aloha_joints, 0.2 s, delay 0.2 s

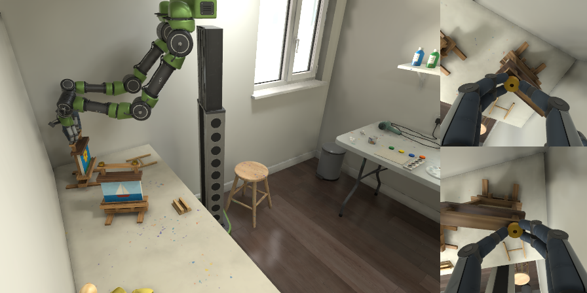R joints -9 36 63 40 -97 95, 661 -59 301, 0 0 -100, 16 -99 0, 16, tips 0 -17 145, 12 17 147, -12 17 147. L joints -9 28 76 27 -75 135, 671 85 300, -1 1 -100, 60 -80 -1, 15, tips 0 16 145, 12 -17 146, -12 -16 146. Torso joints 810. Base. Camera 284 1533 955, -26 -84 -47, -96 28 1
[-0.150, 0.491, 1.327, 0.474, -1.315, 2.362, 0.12, 0.000, 0.016, 0.145, 0.012, -0.017, 0.146, -0.012, -0.016, 0.146, -0.157, 0.625, 1.106, 0.700, -1.694, 1.663, 0.13, 0.000, -0.017, 0.145, 0.012, 0.017, 0.147, -0.012, 0.017, 0.147, 0.810, 0.000, 0.000, 0.000]

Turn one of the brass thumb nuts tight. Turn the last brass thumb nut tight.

[-0.117, 0.696, 0.980, 0.688, -1.825, 1.415, 0.00, 0.000, 0.007, 0.142, 0.012, -0.008, 0.143, -0.012, -0.008, 0.144, -0.217, 0.452, 1.390, 0.325, -1.219, 2.637, 0.01, 0.000, -0.009, 0.142, 0.012, 0.008, 0.143, -0.012, 0.008, 0.144, 0.811, 0.000, 0.000, 0.000]
